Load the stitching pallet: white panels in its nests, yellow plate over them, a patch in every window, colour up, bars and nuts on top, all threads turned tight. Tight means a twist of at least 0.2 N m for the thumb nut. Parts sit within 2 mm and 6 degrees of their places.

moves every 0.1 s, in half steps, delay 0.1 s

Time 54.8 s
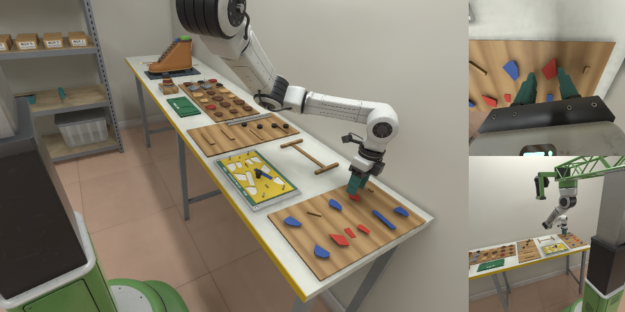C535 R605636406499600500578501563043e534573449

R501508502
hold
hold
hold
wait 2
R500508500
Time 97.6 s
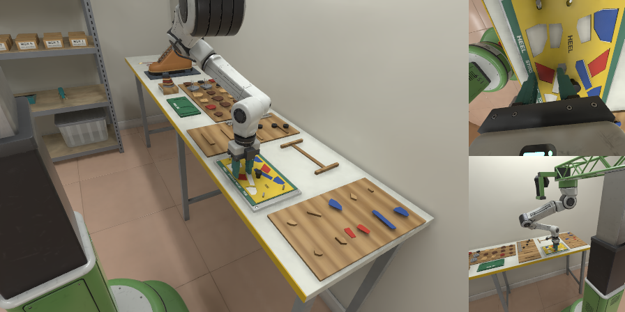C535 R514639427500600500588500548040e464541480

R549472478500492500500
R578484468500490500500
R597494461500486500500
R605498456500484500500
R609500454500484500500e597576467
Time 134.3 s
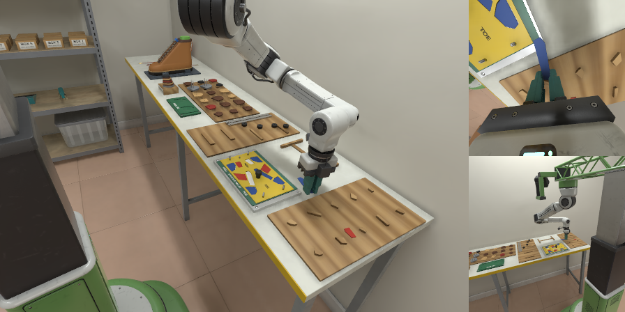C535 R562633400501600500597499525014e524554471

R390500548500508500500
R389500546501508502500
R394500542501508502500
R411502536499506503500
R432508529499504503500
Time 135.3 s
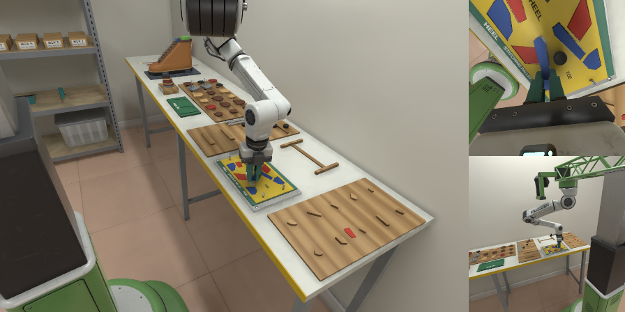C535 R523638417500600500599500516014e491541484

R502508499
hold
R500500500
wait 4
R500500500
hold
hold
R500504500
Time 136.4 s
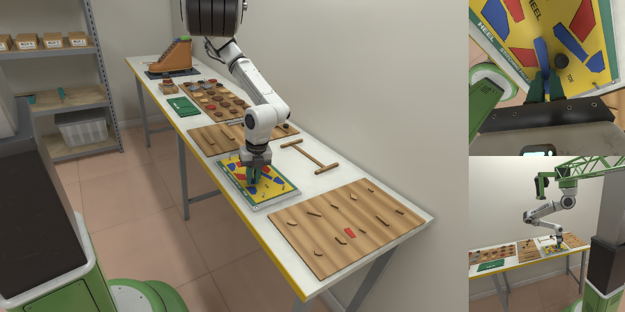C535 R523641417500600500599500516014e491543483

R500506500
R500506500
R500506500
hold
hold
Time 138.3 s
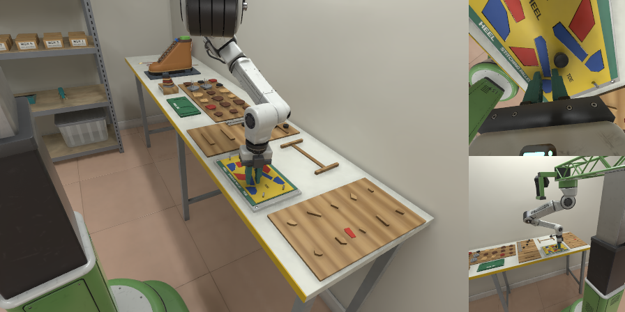C535 R524638417500600500599500517021e492542484

R557472458502456499500
R580484444500442500500
R592494435500434500500
R596498431500430500500
R598500431501428497500
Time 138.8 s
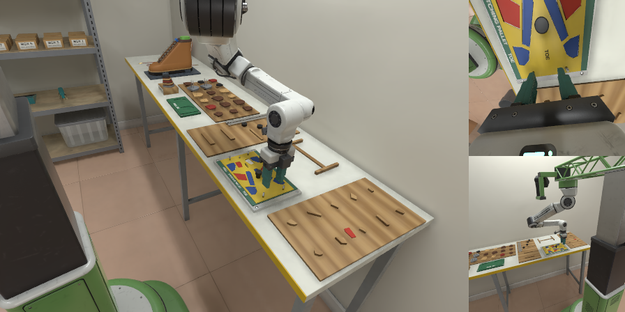C535 R543633403499600500579501561042e501565471

R596500431501428497500
R596500431500428500500
R598500431500428500500
R598502431501428497500
R597504433501428497500e571534409
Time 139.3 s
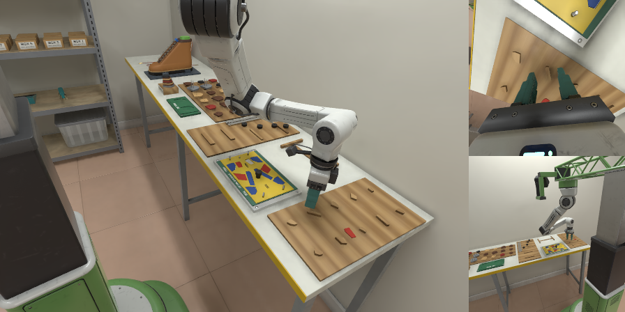C535 R569633385499600500523500597042e517586444

R592508437501432497500e574514422
R578518446501444497500e557508433
R557528458499458498500
R536530476499476496500
R518526491501490496500
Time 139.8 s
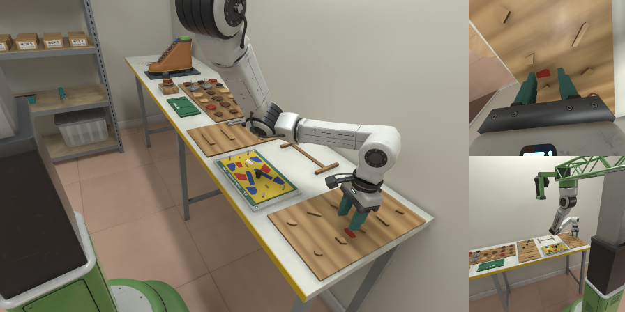C535 R587636371498600500474500597042e529589429

R508516497
R504508499
hold
hold
hold
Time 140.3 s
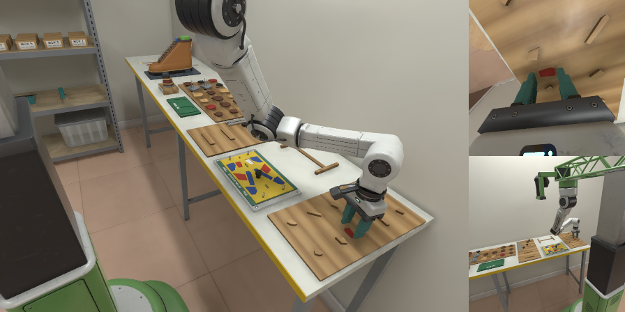C535 R590641370500600500470500595042e529589426

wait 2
R501508502
R503516501
R500518500
R500516500
R500510500
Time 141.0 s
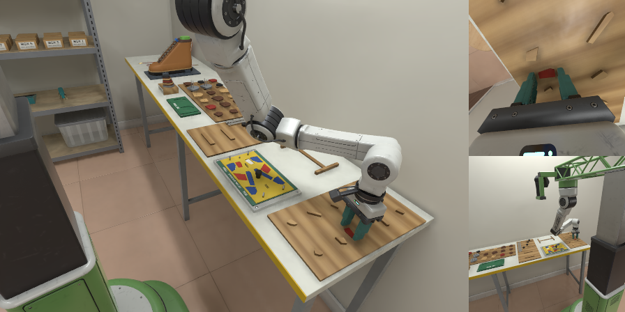C535 R590643370500600500470500595042e528590426

R500504500
R500502500
R500500500500500500484
hold
hold
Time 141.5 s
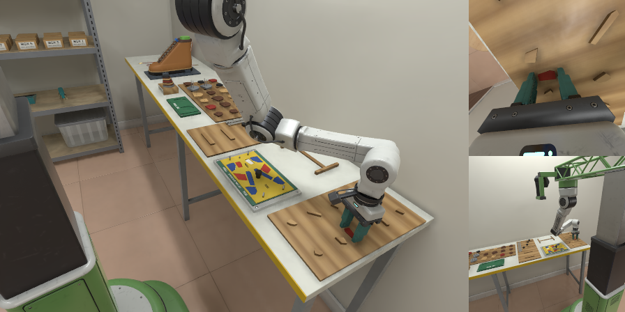C535 R590645370500600500470500595042e528590426

hold
hold
R500500500
hold
R500500500500500500493
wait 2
R500492500
R498484501
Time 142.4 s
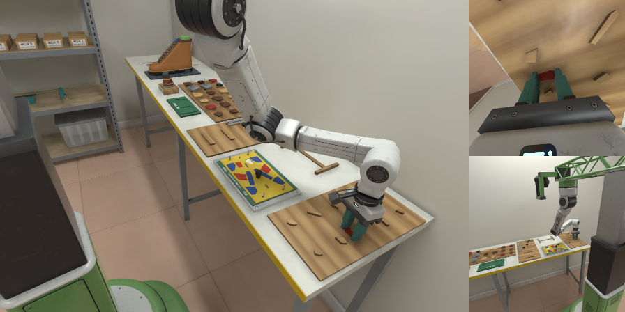C535 R590644370500600500470500595033e528590426

R495470504
R491458512500498500500
R475456530500496500500e480498528
R457462552500494500500
R440472570500492500500e442494563
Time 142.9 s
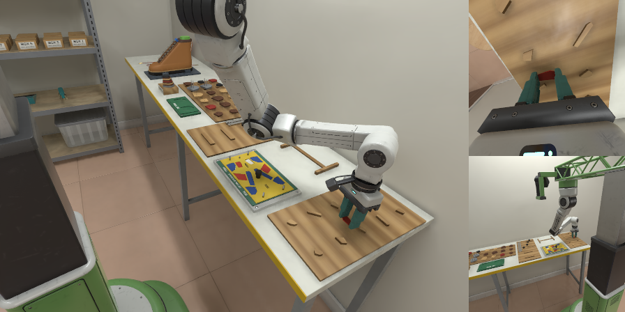C535 R585635377501600500467500594033e523590432

R427484581501490502500e430486578
R422496590501488502500e414484575
R420500590501488502500e403480567
R422500592501490502500
R422500592499490503500
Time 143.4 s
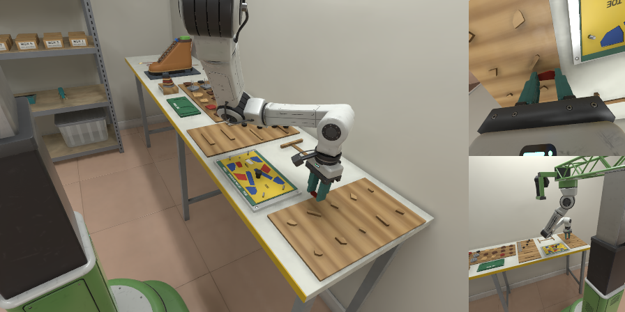C535 R565633400501600500458500591033e500585451

R422500590499490503500
R422500590501488502500
R422500592501488502500
R422500592500490500500
R422500590500490500500e388448513
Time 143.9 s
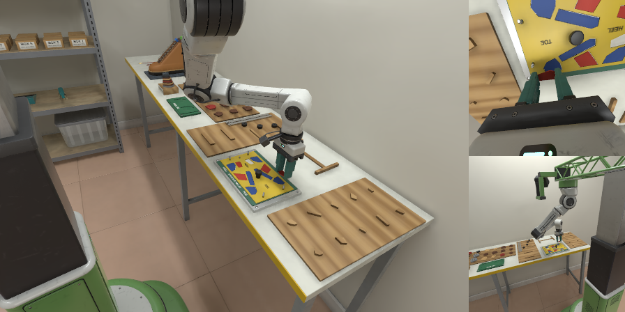C535 R544633424501600500449500586033e470572463

R424500589501488502500e390454497
R425502586501488502500
R430508583500490500500
R445520565500494500500
R463528545500496500500
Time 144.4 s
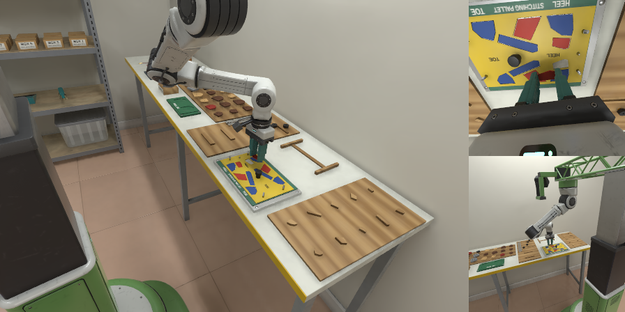C535 R526634445500600500442500581033e448561462

R481530524
R493526509500498500500
R498516501
R500508500
hold
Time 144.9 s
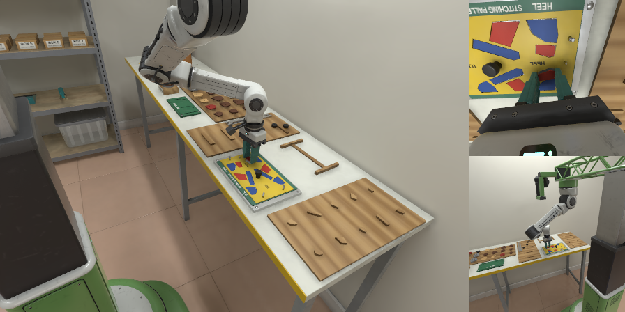C535 R522641450500600500440500580033e443559460

hold
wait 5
R499504498
R501506497
R502506499
R500506500
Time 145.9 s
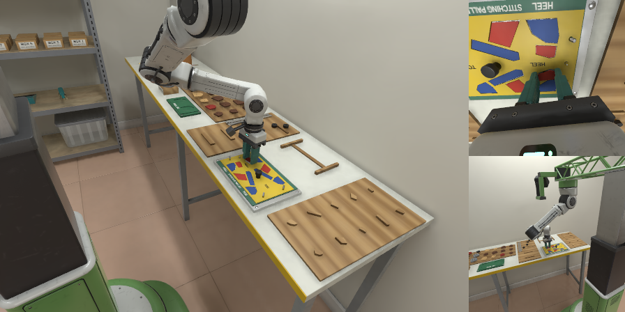C535 R523642449500600500440500580033e444560460

hold
hold
hold
R500500500500500500510
R500500500500500500507
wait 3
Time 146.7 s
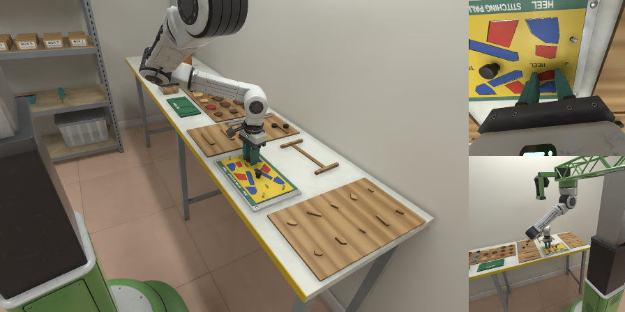C535 R523642449500600500440500580036e444560459

hold
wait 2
R500492500
R500484500500500500487
R496474501
R491466503
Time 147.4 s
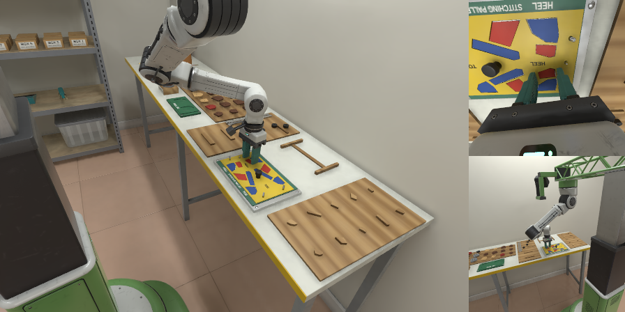C535 R522639449500600500440500580039e443559460

R474464509
R455470516
R436482523
R425492527
R419496529
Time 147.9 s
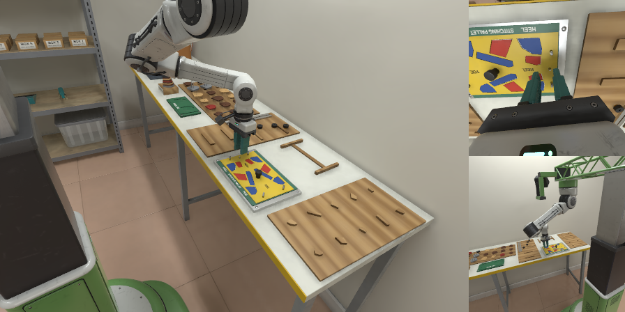C535 R509633454500600500440500580027e430548457

R420498531
R429500528
R444500520
R464500511
R483500506
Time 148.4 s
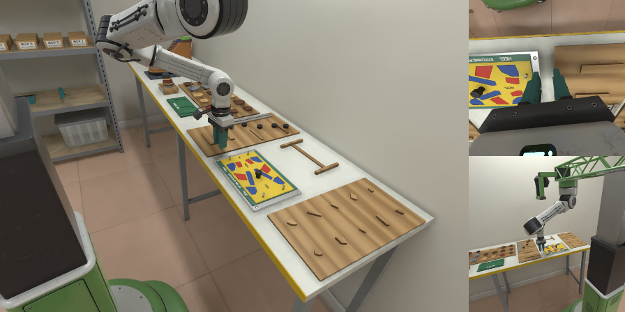C535 R492633461500600500440500580027e419538449

R494500502
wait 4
R500498500
R501498502
R502500506
R503500514
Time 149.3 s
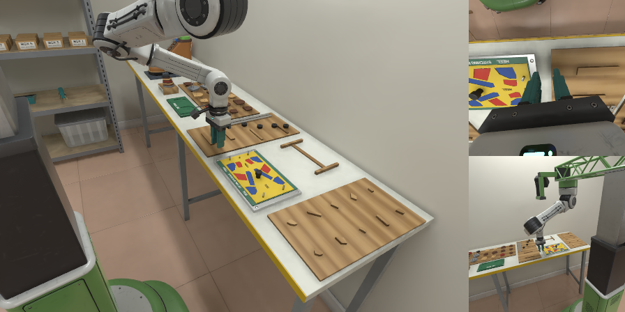C535 R492633461500600500440500580027e418537449

R509498537500502500500
R517500564500504500500
R524500589500504500500
R528500607500506500500
R530498614500506500500
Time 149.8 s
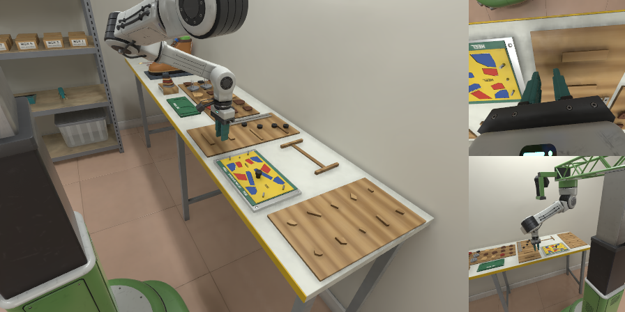C535 R497633480500600499443500582027e426537458

R531500616502506499500
R531500616502506499500
R531500616502506499500
R531498616500506500500
R529498617501506502500e576504545
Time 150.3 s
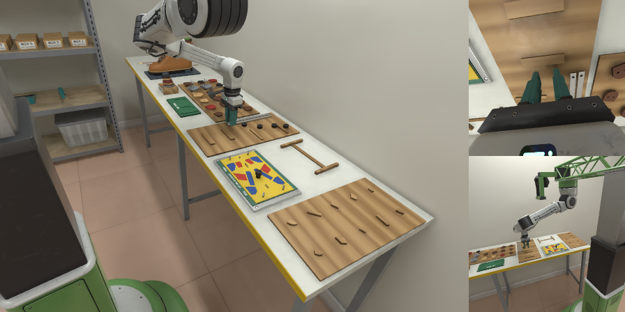C535 R505633512500600499448501585027e443539471

R529500615503506501500e581504543
R528504609502506499500e586510537
R524514589502504499500
R518524568502504499500
R510528539
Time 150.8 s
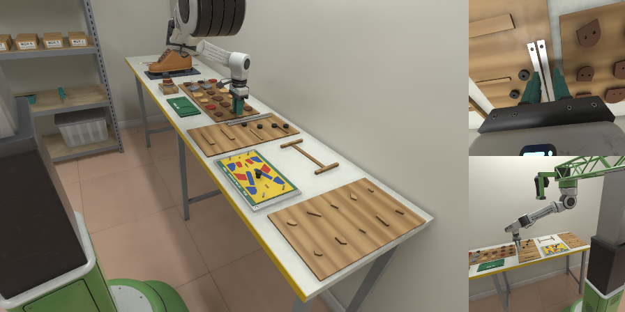C535 R512635536500600499452501587027e461542479

R502526516
R498518505503500501500
R501508502
R500502500
hold
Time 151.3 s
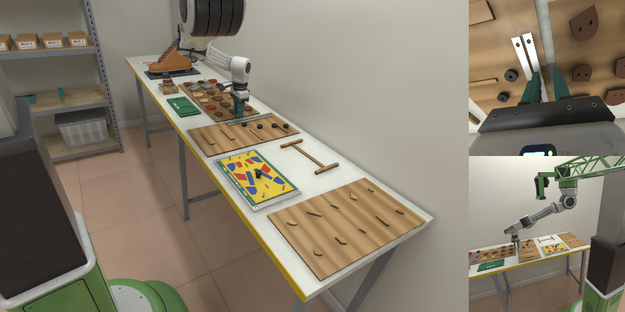C535 R513639540500600500452500588027e469546480

hold
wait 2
R502506499
R502514499
R502518499
R500514500
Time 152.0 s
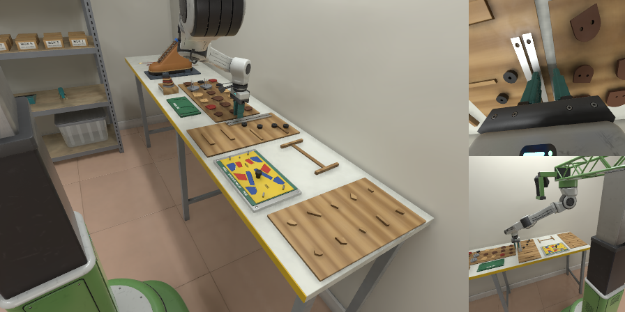C535 R513641540500600500452500588027e470546479

R502510499
hold
R499502503
R498502505
R494502508
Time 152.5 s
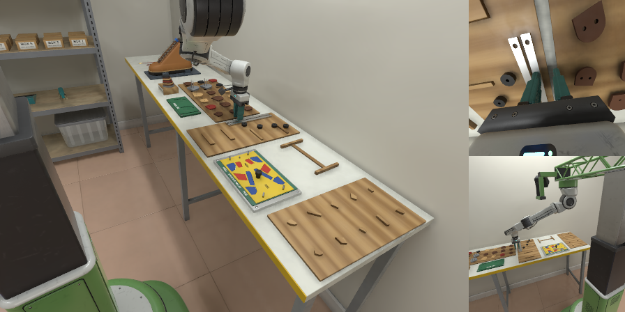C535 R513643540500600500452500588027e471548479

R493502511
R491502512
R493502511
R494502508
R498502505
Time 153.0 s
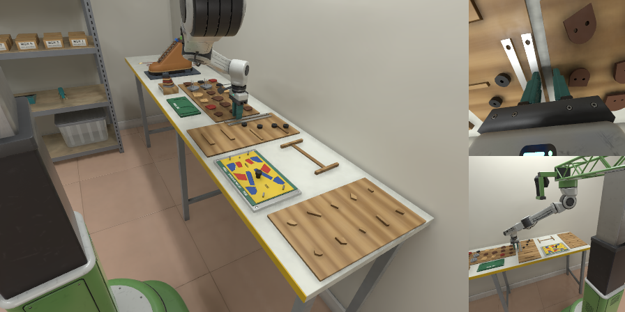C535 R512643543500600500452500588027e473548479

hold
hold
hold
R498498501
R498492501500500500495
R500484500
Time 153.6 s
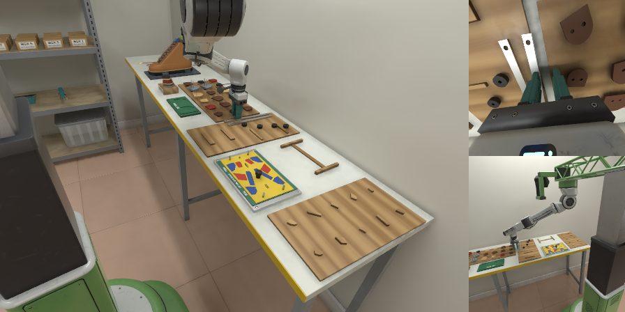C535 R511643544500600500452500588027e474548480

R502480499
R504484492500502500500
R508492487500504500500
R510496481500506500500e487490500
R512498481500508500500
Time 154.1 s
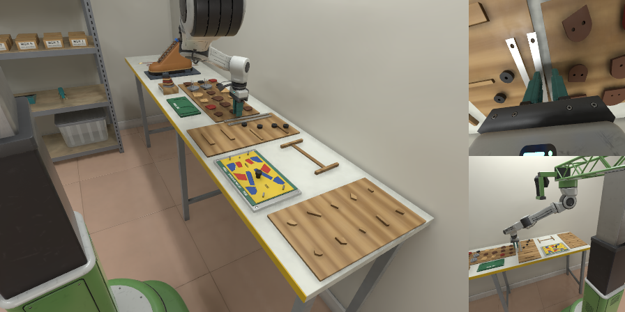C535 R512639542500600500454500589022e471546480

R509500484500506500500
R506500492
hold
hold
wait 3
R499510498500502500500
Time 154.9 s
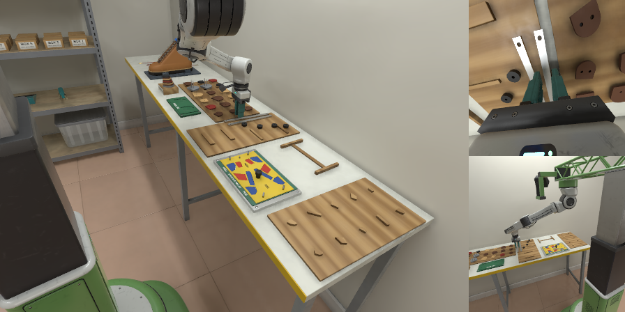C535 R514639539500600500457500590022e469545480

R499518498
R499520498
R500518500
R500512500
R500506500
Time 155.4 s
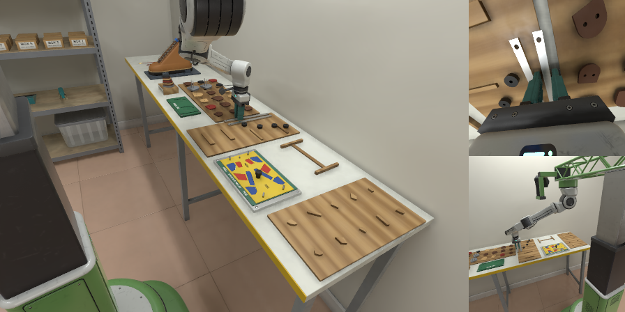C535 R514644539500600500458500591022e471548479

hold
hold
hold
R500498500500500500478
hold
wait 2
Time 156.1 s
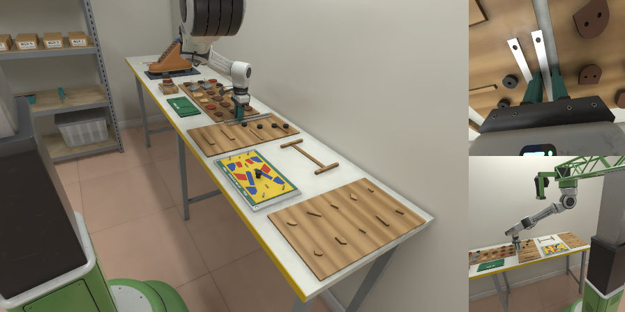C535 R514644539500600500458500591016e471548479

hold
hold
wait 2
R500492500
R501482497
R501466491500504500500
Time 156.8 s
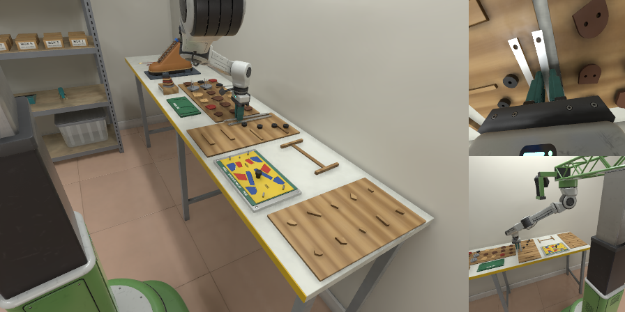C535 R514643539500600500458500591014e471547479

R503454480500510500500
R508456452500522500500e446466496
R514464421500536500500e440466494
R517478394500548500500e440474487
R519490381498556501500e450482486
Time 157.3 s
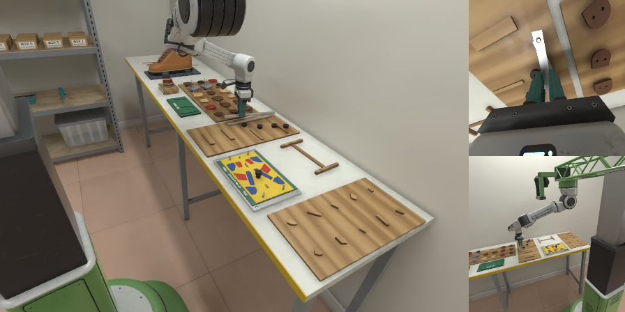C535 R516633526500600501478499597014e460541479

R521498376497558499500e461490486
R523500375497558499500e473490490
R522498373498558501500e483488495
R522500373500560500500e494490500
R523500375500560500500e504492505
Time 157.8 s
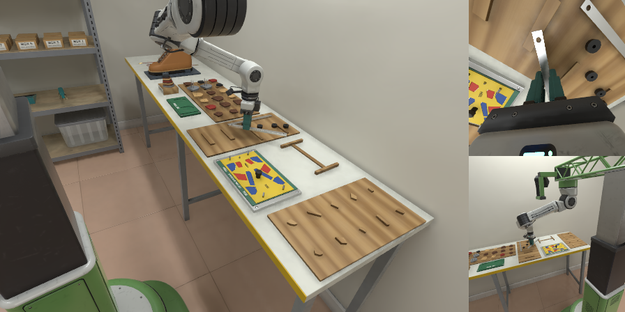C535 R522633489500600501536499593014e450536476

R523500375498558501500e516496509
R523500375498558501500e526500512
R522500377498556501500e533504516
R520498384498552501500
R517498398500546500500
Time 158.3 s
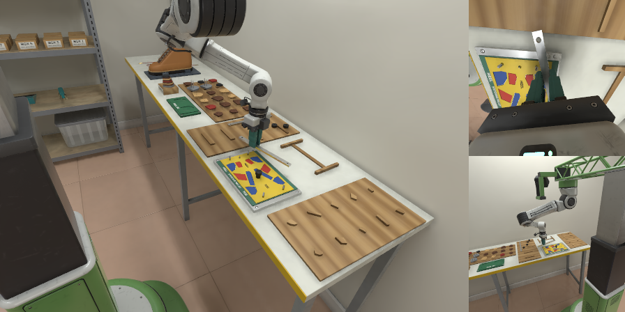C535 R527633460500600500576500566014e455536478

R511500430499532498500
R505504462497518499500
R503510486498508501500
R502512495
R500510500
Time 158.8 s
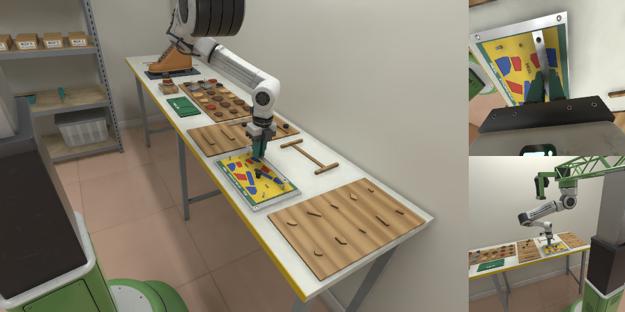C535 R529634446500600500588500548014e463539481

R500506500
R500502500
hold
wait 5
R499504498
R499510496
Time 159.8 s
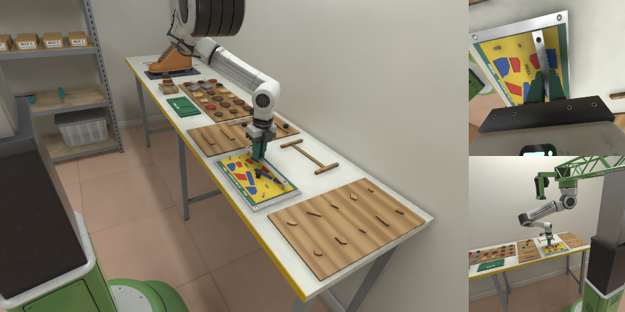C535 R529636446500600500588500548014e464540480

R499514496
R499514498
R500512500
R500510500
hold
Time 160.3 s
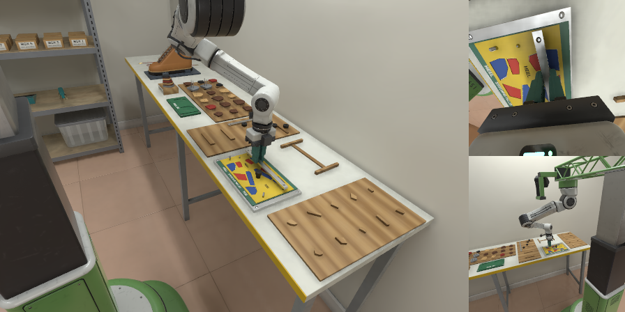C535 R529639446500600500588500548014e464542480

hold
hold
R500500500
R500502500
R500504500
hold
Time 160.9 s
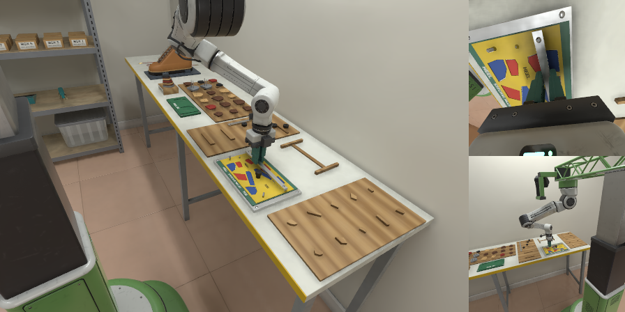C535 R529640446500600500588500548014e464543479

R498500501
hold
R499500498
hold
hold
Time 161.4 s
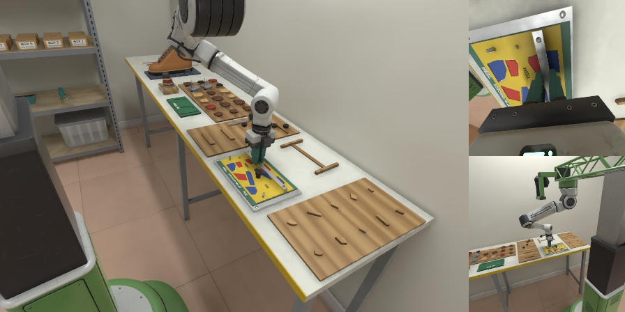C535 R529641446500600500588500548014e464543479

R502498499500500500500
R500500500
R500504500
R498506501
R500504500
hold
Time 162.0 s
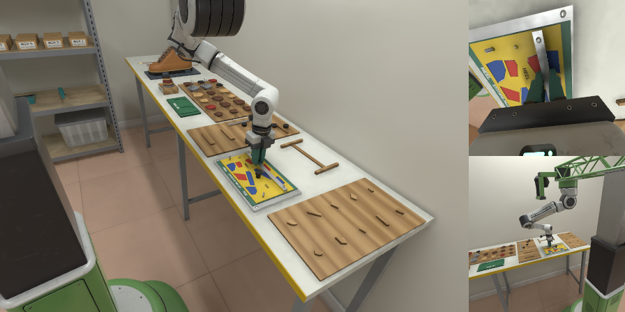C535 R529642446500600500588500548014e464544479

R500500500
hold
hold
R500500500500500500510
R500500500500500500507
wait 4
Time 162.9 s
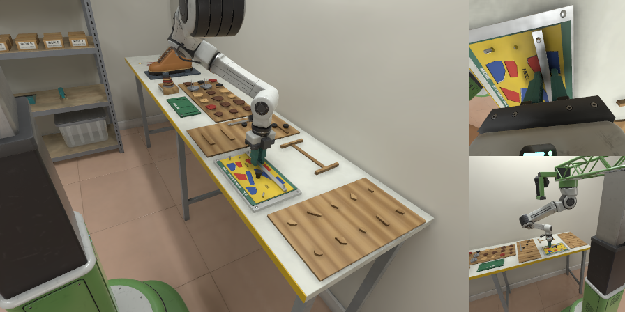C535 R529642446500600500588500548024e464544479

hold
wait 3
R500492500
R500482500500498500500
R498470507500496500500
R497462520500490500500
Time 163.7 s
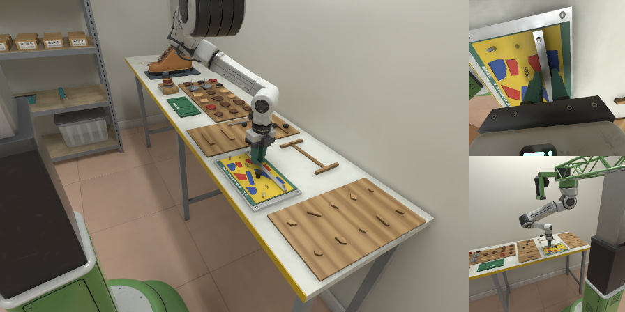C535 R529639446500600500587500549021e464543479

R495466551500474500500
R490476580500458500500
R488488602500446500500
R487496617500440500500
R487498624500436500500
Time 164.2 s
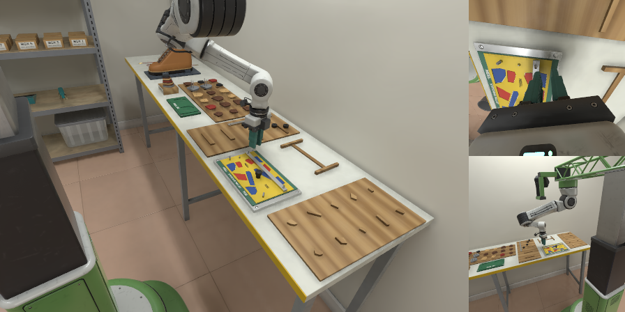C535 R527633465500600500565500576021e455537478

R485500624500436500500
R484500622502436499500
R484500622502436499500
R486500622500438500500
R486500622500438500500e527508510
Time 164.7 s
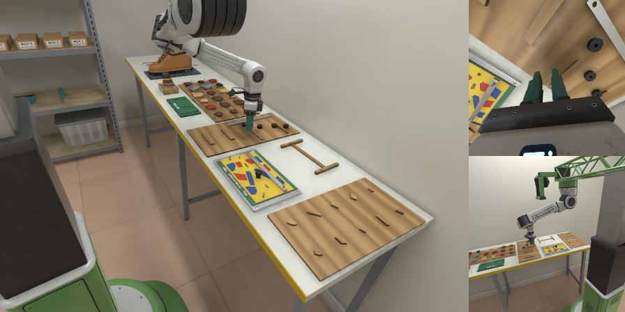C535 R523633502500600499505501600021e453540476

R486500622502436499500e537506514
R487500617503438501500
R490510597503450501500
R493518575502462499500
R497524544502478499500
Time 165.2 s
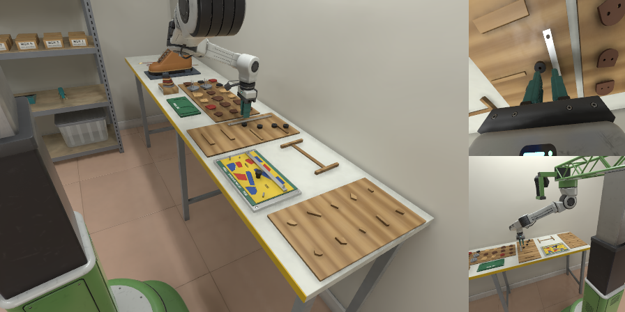C535 R520634529500600499459501591021e462542479

R498524518501490502500
R501518504
R501508502502500499500
hold
hold
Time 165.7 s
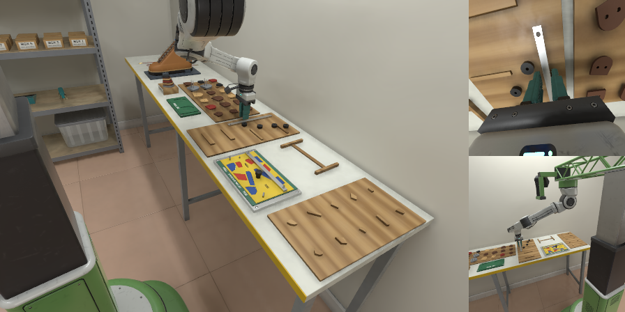C535 R520639533500600500452500588021e467546479

hold
R500500500
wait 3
R501510497
R501522497
R502524499
